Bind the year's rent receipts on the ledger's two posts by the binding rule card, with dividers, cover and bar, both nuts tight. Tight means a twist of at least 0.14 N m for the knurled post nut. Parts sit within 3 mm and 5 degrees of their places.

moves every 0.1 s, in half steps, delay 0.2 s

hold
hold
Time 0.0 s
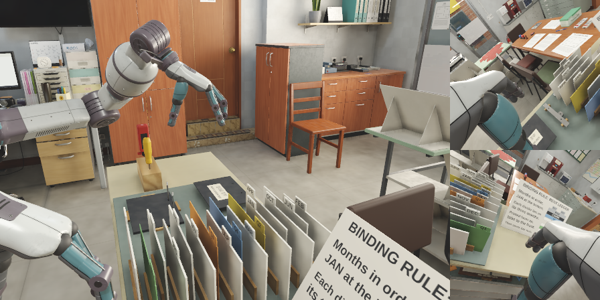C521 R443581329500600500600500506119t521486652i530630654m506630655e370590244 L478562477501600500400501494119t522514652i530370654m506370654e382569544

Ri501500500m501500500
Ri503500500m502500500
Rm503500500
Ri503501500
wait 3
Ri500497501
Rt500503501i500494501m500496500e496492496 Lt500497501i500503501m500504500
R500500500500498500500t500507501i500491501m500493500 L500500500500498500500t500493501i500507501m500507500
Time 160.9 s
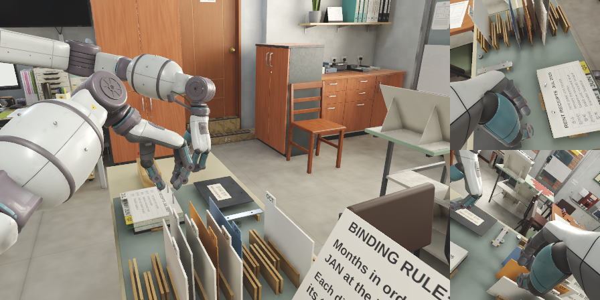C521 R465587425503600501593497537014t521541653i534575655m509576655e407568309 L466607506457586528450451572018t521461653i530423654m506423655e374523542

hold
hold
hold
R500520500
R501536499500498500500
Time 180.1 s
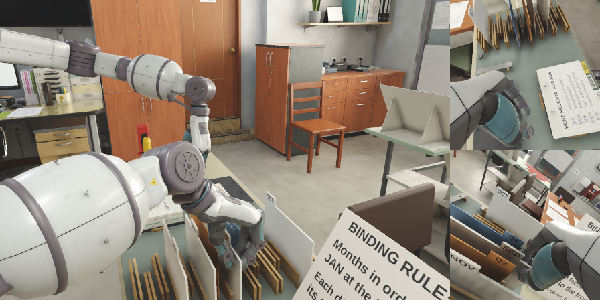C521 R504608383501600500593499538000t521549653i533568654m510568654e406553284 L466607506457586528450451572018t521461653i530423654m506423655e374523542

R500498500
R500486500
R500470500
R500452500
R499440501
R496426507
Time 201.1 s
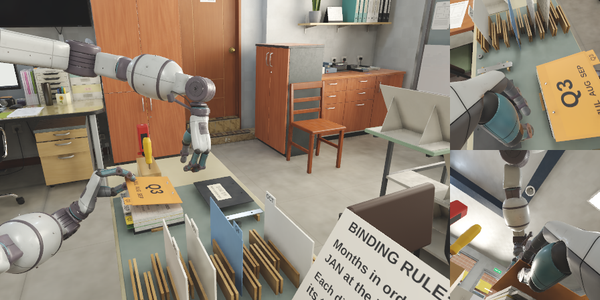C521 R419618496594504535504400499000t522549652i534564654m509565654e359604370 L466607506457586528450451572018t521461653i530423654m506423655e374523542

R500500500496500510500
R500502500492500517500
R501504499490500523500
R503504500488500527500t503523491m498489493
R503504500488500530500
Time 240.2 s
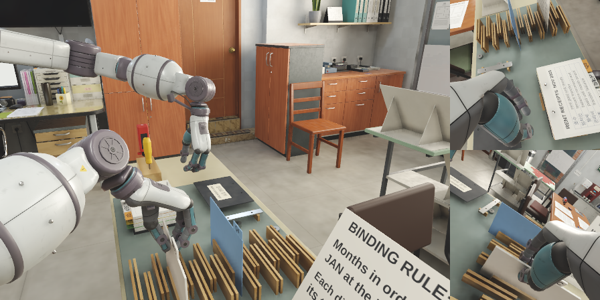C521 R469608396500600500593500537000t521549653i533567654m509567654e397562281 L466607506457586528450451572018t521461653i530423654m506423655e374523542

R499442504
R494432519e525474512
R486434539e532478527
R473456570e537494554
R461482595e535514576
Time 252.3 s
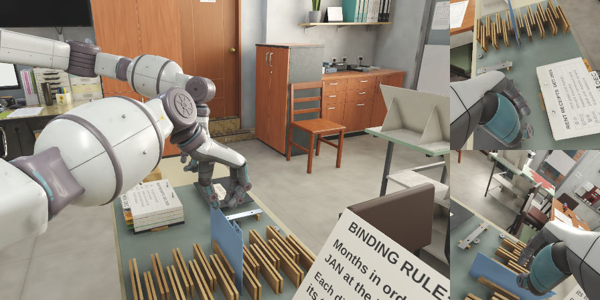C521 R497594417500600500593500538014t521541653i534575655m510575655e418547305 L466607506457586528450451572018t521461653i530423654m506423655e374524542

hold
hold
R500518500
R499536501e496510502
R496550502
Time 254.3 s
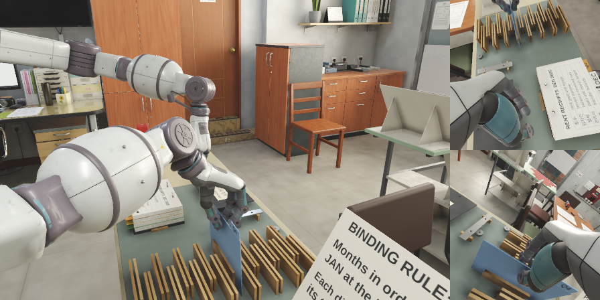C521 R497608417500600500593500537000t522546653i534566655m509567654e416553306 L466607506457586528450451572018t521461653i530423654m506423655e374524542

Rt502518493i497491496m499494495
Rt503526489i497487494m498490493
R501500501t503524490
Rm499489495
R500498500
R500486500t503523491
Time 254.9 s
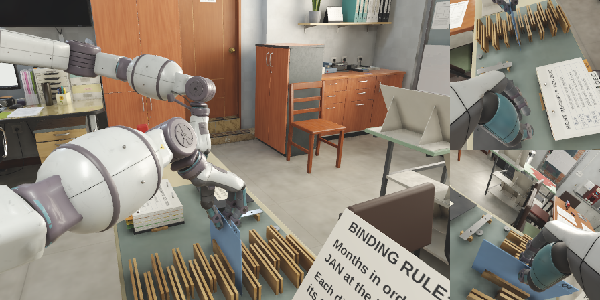C521 R497608417500600500593500537000t521549652i533565654m508566653e416553306 L466607506457586528450451572018t521461653i530423654m506423655e374524542

R500472500
R500456500
R500444500e513470495
R499432507e515464498
R495422514e519464504
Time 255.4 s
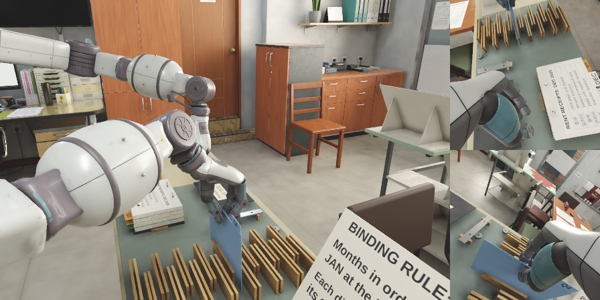C521 R497603417501600500593499537000t522549652i533565654m509565653e416551306 L466607506457586528450451572018t521461653i530423654m506423655e374523542

R490416526e522464515
R486408536e525462523
R486396544e527454530
R483398545e525454534
R476400546501500499500e524458533
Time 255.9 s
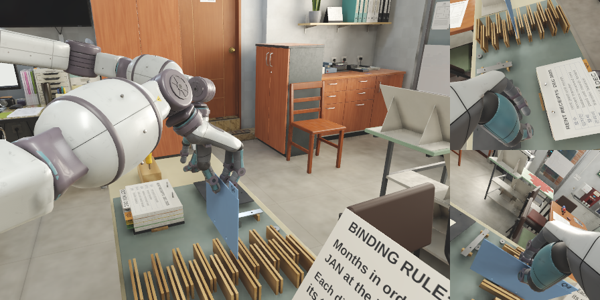C521 R495583422501600500593499538000t522549652i533565654m509565654e421542308 L466607506457586528450451572018t521461653i530423654m506423655e374524542

R469408545504500493500e518466525
R453444541508500480500e503492506
R440478535512500470500
R433508528513500466500
R434520524514500464500
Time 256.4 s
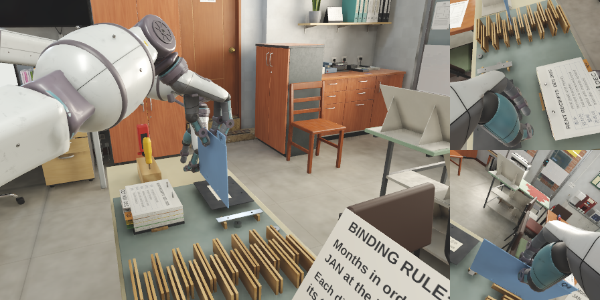C521 R488560433507600503592492537000t522549652i533565654m509565654e426533314 L466607506457586528450451572018t521461653i530423654m506423655e374523542

R434526521516500463500
R436530519516500463500e468562481
R434534521514498464500e467564489
R434536524513498463500e465568497
R432542527513500463500e459574503
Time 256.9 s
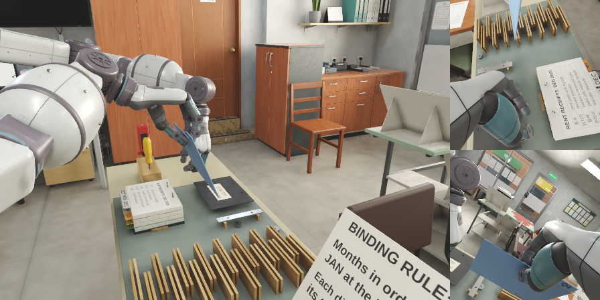C521 R473563440538591515585459533000t522549652i533565654m509565654e419547309 L466607506457586528450451572018t521461653i530423654m506423655e374523542

R432544529516500463500e456574509
R430548531516498463500e454576514
R429554532514498461500e451578520
R428560537514500461500e449576529
R427562541516500463500e448570536
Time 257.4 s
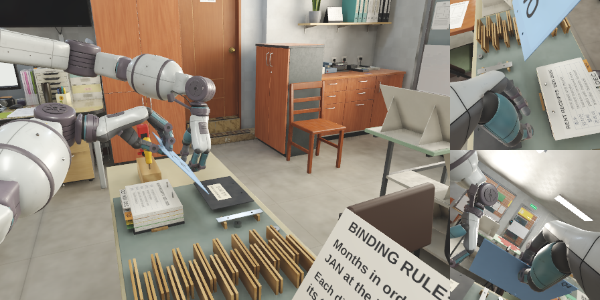C521 R457572447564572526567431527000t522549652i533565654m509565654e409565310 L466607506457586528450451572018t521461653i530423654m506423655e374523542

R425568545514500464500e449566543
R425574545514498464500e452562549
R430574549513498466500e457556555
R438570549510498468500t502523491i498489496m498489494e463546561
R450564551509498473500e467536565
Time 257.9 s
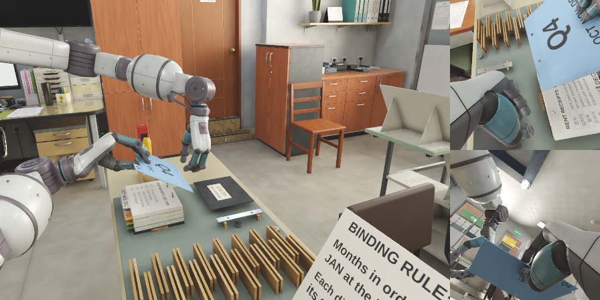C521 R440586457583544533541410516000t522549652i533565654m509566654e397582319 L465607506457586528450451572018t521461653i530423654m506423655e374523542

R459560550509498478500e471530566
R469554551508498483500e474524566
R481550550505498486500e478520565
R486544547504498490500e481514562
R489536541504498493500
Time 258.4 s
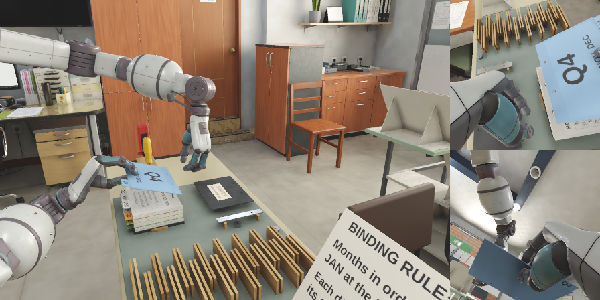C521 R428601470590521537520402508000t521549652i534565654m508566654e389591336 L465607506457586528450451572018t521461653i530423654m506423655e374524542

R492520526501498496500
R497508509
hold
R501500499
R500504500
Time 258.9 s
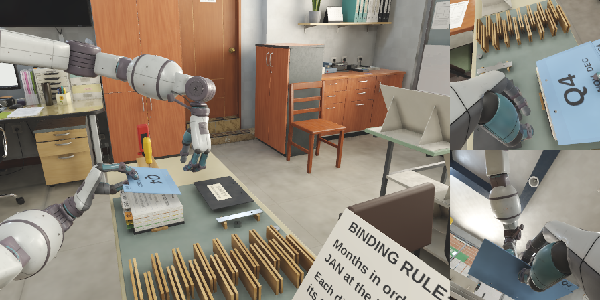C521 R426608479591514538513401506000t521549652i534565654m508566654e385594346 L465607506457586528450451572018t521461653i530423654m506423655e374523542

R500518503
R499530501
R500524500
hold
hold
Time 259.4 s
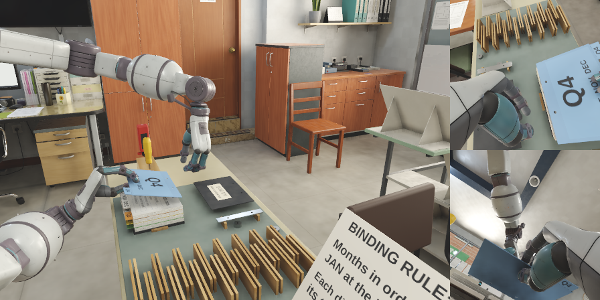C521 R426612479591515539514401506000t521549652i534565654m508566654e384595347 L466607506457586528450451572018t521461653i530423654m506423655e374524542

hold
R499502501501502499500
R499504501
R497508500
R499510499
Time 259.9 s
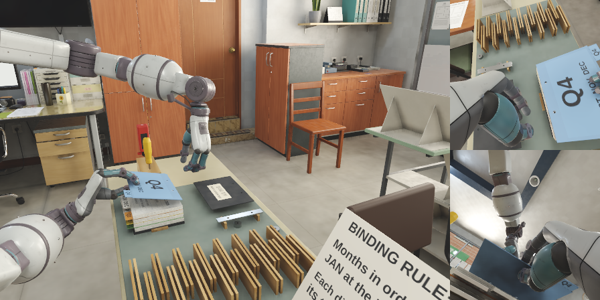C521 R426613479591514538513401506000t521549652i534565654m508566654e383595348 L466607506457586528450451572018t521461653i530423654m506423655e374523542

R499512501
R499512501
hold
R500504500
Rt501522491i497488495m500489494
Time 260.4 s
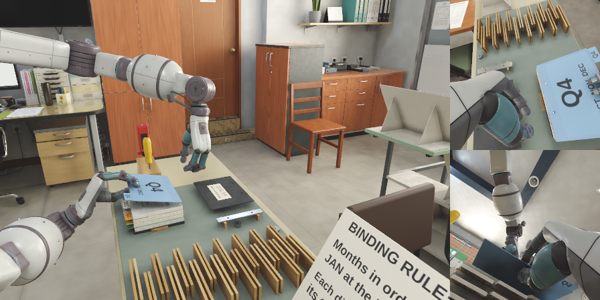C521 R426615479592514538513401505000t521549652i534565654m508566654e382596349 L466607506457586528450451572018t521461653i530423654m506423655e374523542

hold
hold
R500496500499500504500
R503494500495500512500
R503498500491500519500e508496480
R501504499488500525500
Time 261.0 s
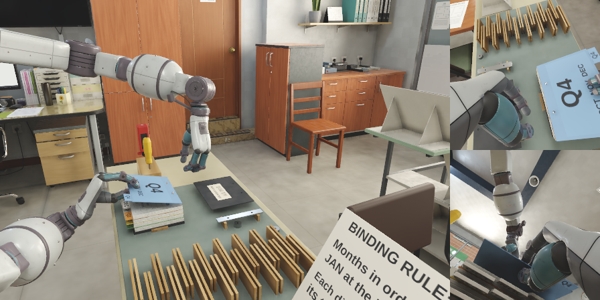C521 R426616479591515538514401506000t521549652i533565654m508566654e382596349 L466607506457586528450451572018t521461653i530423654m506423655e374524542

R500508500490500526500
R500508500490500523500
R500504500493500513500
R500502500497500506500
hold
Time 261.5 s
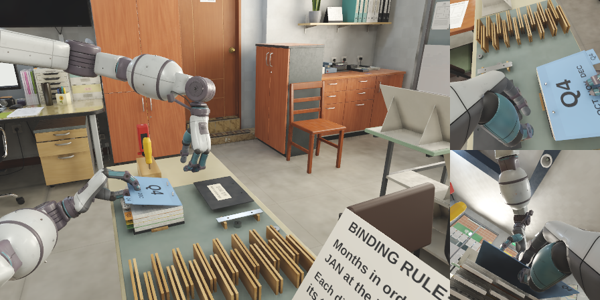C521 R426617479586536536533407514000t521549652i533565654m508565653e382596344 L465607506457586528450451572018t521461653i530423654m506423655e374524542

hold
R500500500499500501500t501517493i498491496m500492496
R500500500497500506500t500506498i500497499m500497499
R500498500t500499500i500501500m500501500
R500498500497502506500
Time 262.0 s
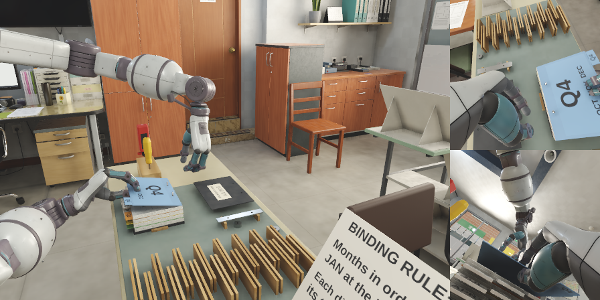C521 R426618479585539535536408515000t521548653i533565654m509565653e382596343 L466607506457586528450451572018t521461653i530423654m506423655e374524542

R500498500496502507500i500501500m500501500
R500498500497500509500t500500499i500501500m500501500
R500498500497500506500t500498500i500504500m500503500
R499498499497502506500t500495499i500510500m500508500
R496498499497502506500t500494500i500508500m500508501e503498500
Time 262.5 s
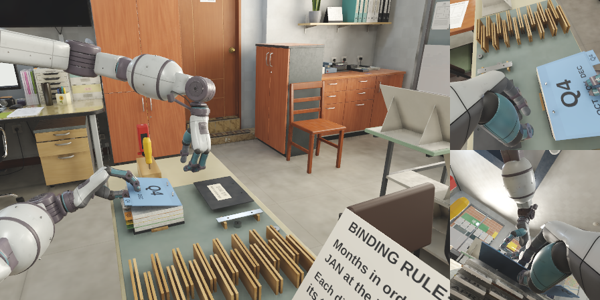C521 R426618479583545534541411517002t521545653i533567654m509567653e382596343 L466607506457586528450451572018t521461653i530423654m506423655e374523542

R491498497499500507500t500496500
R480498492499500507500i500501500m500502501
R464498486497500509500
R457498482495500509500
R457496479496500510500e489508479
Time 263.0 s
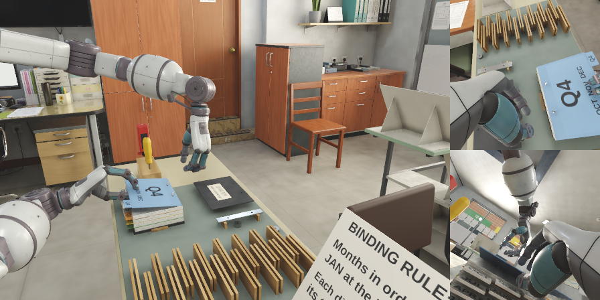C521 R423618477580550532547413518016t521539653i533575654m509575654e381597341 L466607506457586528450451572018t521461653i530423654m506423655e374523542

R462482473495496512500e500500467
R475462466492492514500t500502500e515488451
R500432453491486519500e538468429
R523414445488480522500e559448416
R546418447485476525500e575430414
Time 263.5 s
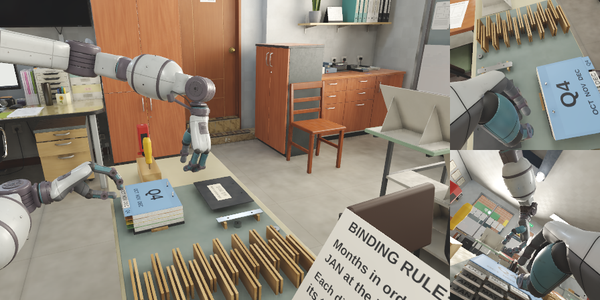C521 R413613470573560532555420525015t521540653i533575654m509575654e380598334 L465607506457586528450451572018t521461653i530423654m506423655e374524542

R562436454481474526500e581416422
R575456463480476528500e582406432
R581468469480476528500e580398440
R585480473478478526500e576390450
R590486474477478528500e573382459
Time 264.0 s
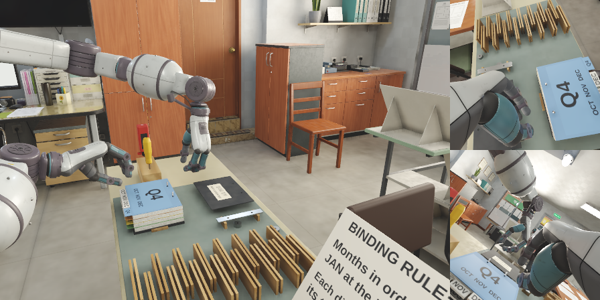C521 R426597459551579535562439548014t521541653i533575654m509575654e398580314 L466607506457586528450451572018t521461653i530423654m506423655e374524542

R594492472477478528500e571376465
R599498469477478528500e565370471
R606506465477476528500e560366476
R613508460478476526500e555360488
R613518452480478525500e545368498
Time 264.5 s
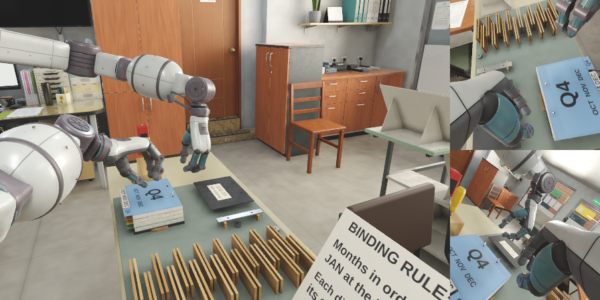C521 R447595452525594525561465571014t521541653i533575654m509575654e416550304 L465607506457586528450451572018t521461653i530423654m506423655e374524542

R611524450482480522500e539378511
R608528448485482519500e526412519
R604532449487484517500e516458523
R589530454489486515500e509488522
R568524465492490512500
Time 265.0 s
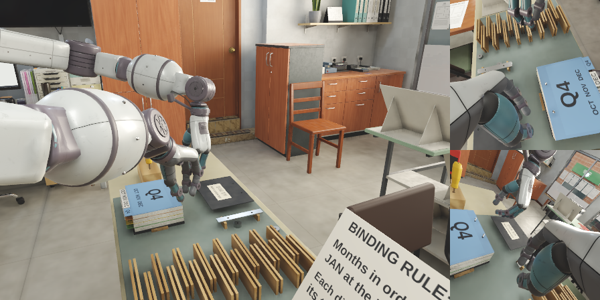C521 R474601439503599512551488585014t521541653i533575654m509575654e427520304 L465607506457586528450451572018t521461653i530423654m506423655e374523542

R539512479495494506500
R512506492497498503500
R500502500
hold
hold
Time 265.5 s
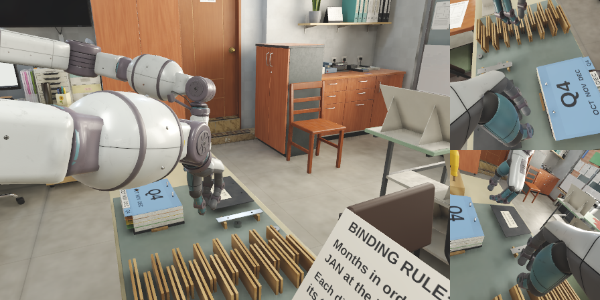C521 R485605433495600507545496589014t521541653i533575654m509575654e428520309 L466607506457586528450451572018t521461653i530423654m506423655e374523542

R500500500 L506500500498494496500
L513498501497488489500
L519496504495480482500
L520496505493476478500
L521496506493472475500
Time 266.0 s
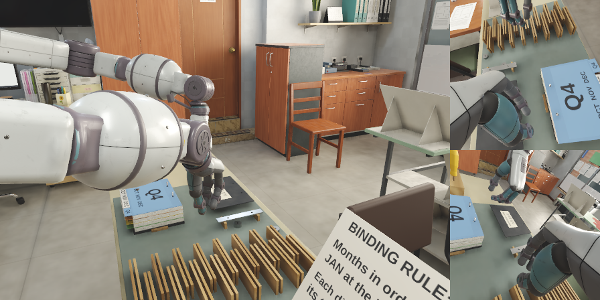C521 R485605433496600507546496589014t521541653i533575654m509575654e428519309 L468606506460588524444455569018t521461653i530423654m506423655e373523543

L524494503492472473500
L524496503492472473500
L523498502492472473500
L524498503493472475500
L523502502493472478500
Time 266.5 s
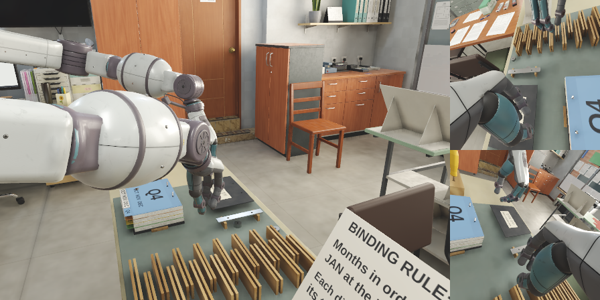C521 R485605433496600507546496589014t521541653i533575654m509575654e428519309 L474606506475596511421473555018t521461653i530423654m506423655e364523548

L521506501496472480500
L521508501498472482500
L520510502498472485500
L520512502497472486500
L520514502498472487500e497502500
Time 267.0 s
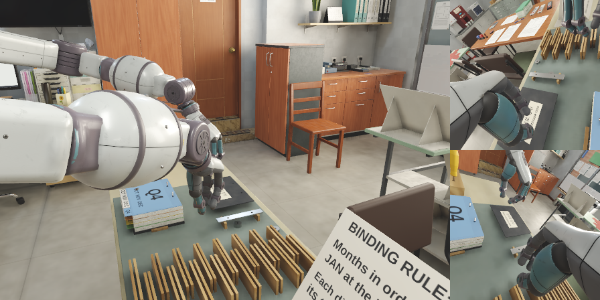C521 R485605433496600507546496589014t521541653i533575654m509575654e428520309 L481606506491600503406490534018t521461653i530423654m506423655e358523551

L518516501498472490500
L518516501500472492500
L516522501501474496500
L517522502500474497500
L518520501500474497500
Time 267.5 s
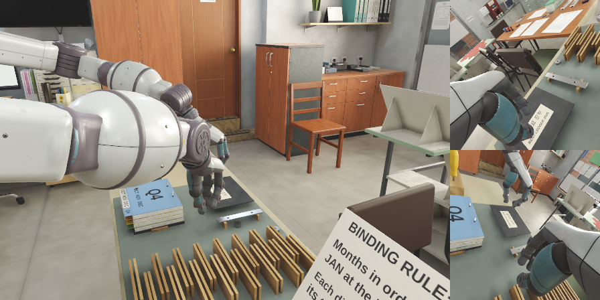C521 R485605433496600507546496589014t521541653i533575654m509575654e428519309 L486610507499600500400499509018t521461653i530423654m506423655e357525550

L516524501501474499500
L514522499503476500500
L516522501503476500500
L516522501501474499500
L516524501501474499500
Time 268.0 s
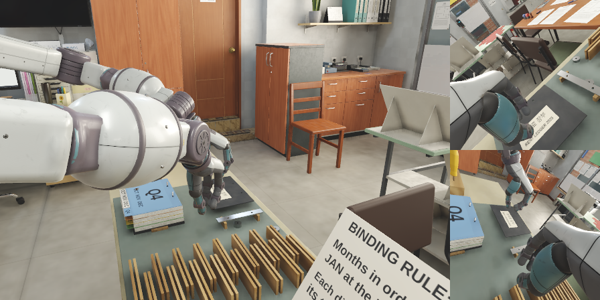C521 R485605433496600507546496589014t521541653i533575654m509575654e428519309 L491616507500600500401500487018t521461653i530423654m506423655e361530547

L516522501500476500500
L516520501501478501500
L513518501503480500500
L507510498501488499500e512506492
L501504499
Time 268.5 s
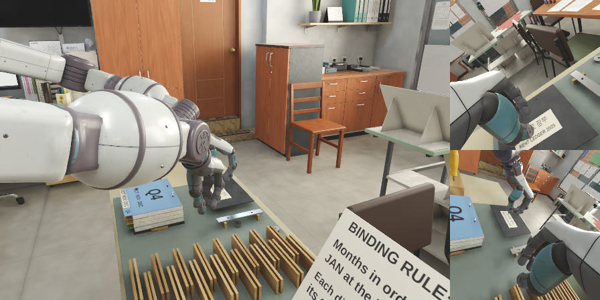C521 R485605433496600507546496589014t521541653i533575654m509575654e428519309 L495621507500600499406499466018t521461653i530423654m506423655e366536543

hold
hold
hold
Lt500508501i500489501m500496500
Lt498533502i501461499m499475501
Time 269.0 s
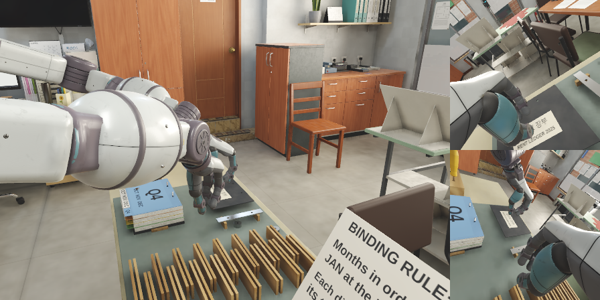C521 R485605433496600507546496589014t521541653i533575654m509575654e428519309 L495622508500600500407500462018t521461653i530423654m506423655e367537542

Lt498557495i500440490m499444493
Lt500569480i500432476m500432483
Lt501553475m501445478
Lt500530481
Lt501511491i500492494m500486491
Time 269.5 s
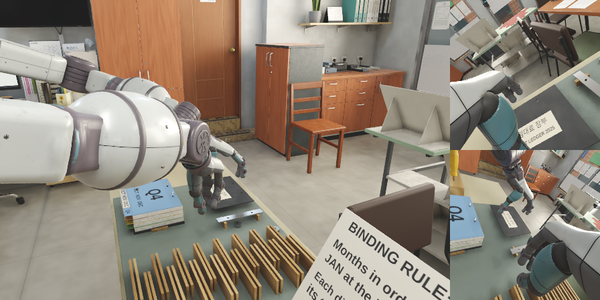C521 R485605433496600507546496589014t521541653i533575654m509575654e428520309 L495622507500600500407500463119t520524646i530355641m505362646e367537542

Lt501503496m500493495
hold
L500502500
L500516500
L499532499
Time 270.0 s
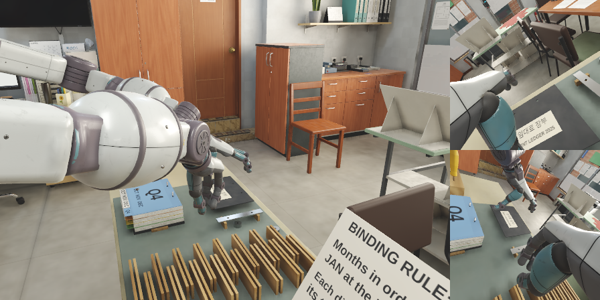C521 R485605433496600507546496589014t521541653i533575654m509575654e428520309 L495622507500600500407500463119t521544630i530341631m506340631e367537542

L496550499
L497556500
L499554499
L500544500
L499528499
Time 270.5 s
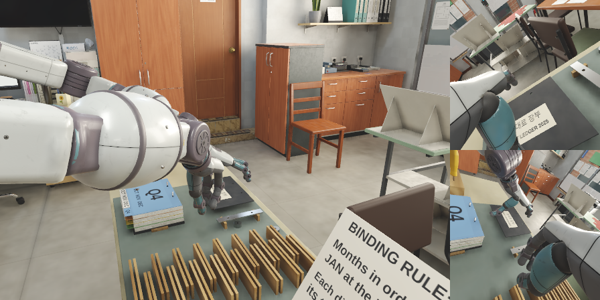C521 R485605433496600507546496589014t521541653i533575654m509575654e428520309 L495632507500600500407500463119t521544630i530340630m506339631e368541540

hold
hold
L499500501
hold
hold
Lt501496502i500503503m500504503
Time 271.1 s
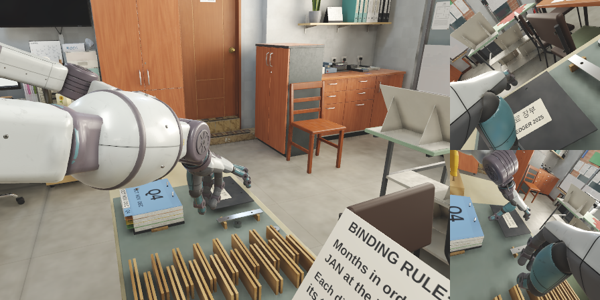C521 R485605433496600507546496589014t521541653i533575654m509575654e428520309 L495637507500600500407500463119t521544630i530340630m506339631e368544538

Lt501495504i500505505m500505505
Lt501495504m500505505
Lt500496506i500505505m500504505
Lt500497505i500505504m500505504
Lt500497504i500505504m500505504
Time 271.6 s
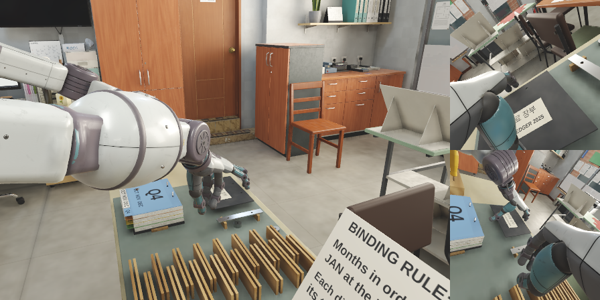C521 R485605433496600507546496589014t521541653i533575654m509575654e428520309 L495637507500600500407500463119t522539634i530345635m506344636e368544538

Lt500496503i500505504m500505504
Li500504504m500505504
Lt500497502i500504504m500505504
Lt500498501i501500500m500505504
Lt500498501i500499499m500505504
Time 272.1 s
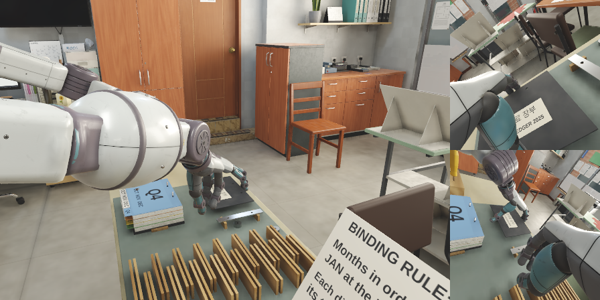C521 R485605433496600507546496589014t521541653i533575654m509575654e428520309 L495637507500600500407500463119t521534640i530352641m506352642e368544538

Lt500498501m500505504
Lt500497502m500505504
Lt500496502m500505503
Lt500496502m500506503
Lm500501500
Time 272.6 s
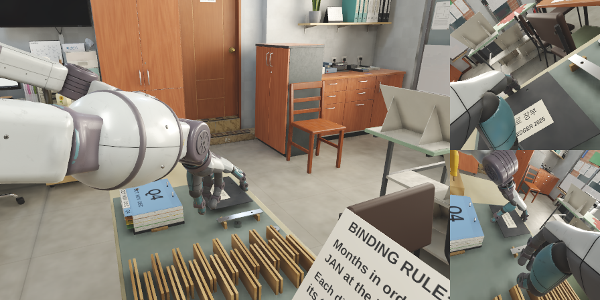C521 R485605433496600507546496589014t521541653i533575654m509575654e428520309 L495637507500600500407500463119t522530643i530351641m506358648e368544538

Lt500498500i500503501m500502500
Lt500494502i500506503m500503500
Lt500490504i500508504m500506502
hold
Lt500490503i500505502m500507502
Lt500490503i500505502m500508502
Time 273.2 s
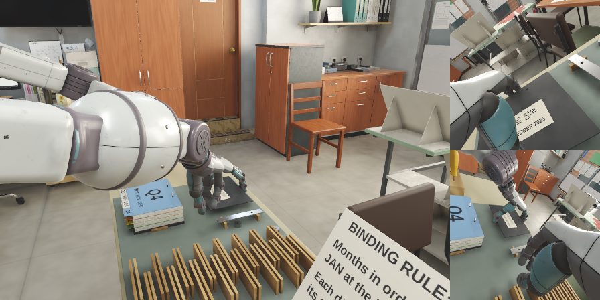C521 R485605433496600507546496589014t521541653i533575654m509575654e428520309 L495637507500600500407500463119t522526644i530357644m506360649e368544538

L500492500t499490503e504490501
L500472500
L503442500t498492503
L500416500
L484412491
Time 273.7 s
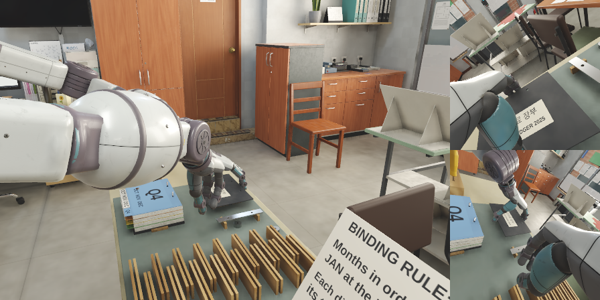C521 R485605433496600507546496589014t521541653i533575654m509575654e428519309 L495633507501600500407500462119t522524645i530357644m506360649e368542539

L450426478499500501500e467460535
L418454462497498503500
L399476456
L392490452497500503500
L392498452496500502500
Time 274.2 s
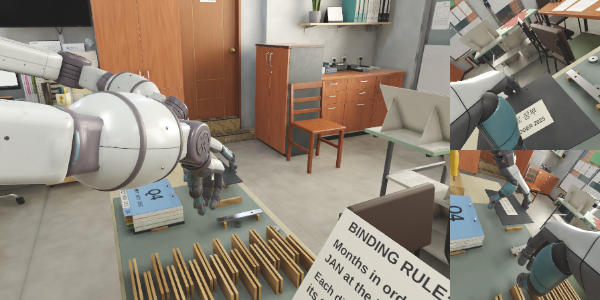C521 R485606433495600507546496589014t521541653i533575654m509575654e428520309 L483616502500600499408500462119t521524645i530357644m506360649e361533546

L392500452494500503500e450480525
L392500452e454478523
L395500452497500503500e458482519
L401506454497500503500
L418508462497498503500
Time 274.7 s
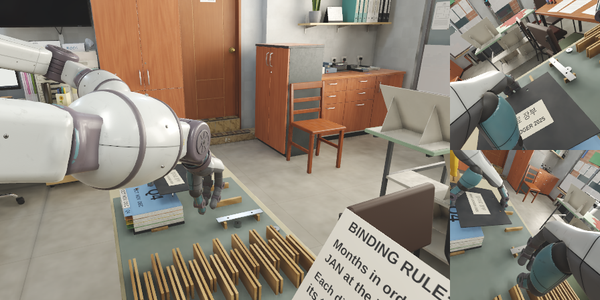C521 R485605433496600507546496589014t521541653i533575654m509575654e428519309 L456615490500600497408499462119t521524645i530357644m506360649e347529553

L442518474
L467524486497500503500
L487516493
hold
hold
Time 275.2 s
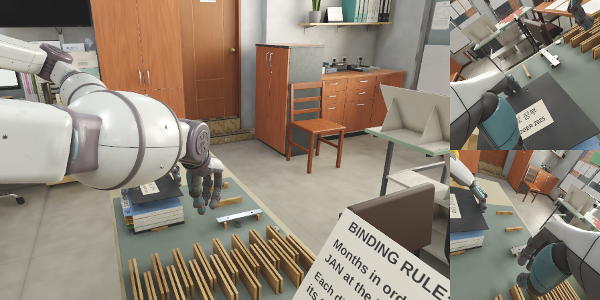C521 R485605433496600507546496589014t521541653i533575654m509575654e428520309 L440619482500600495408498461119t521524645i530357644m506360649e340528556

hold
L501506499501502501500
L501512499504502501500
L501510499
hold
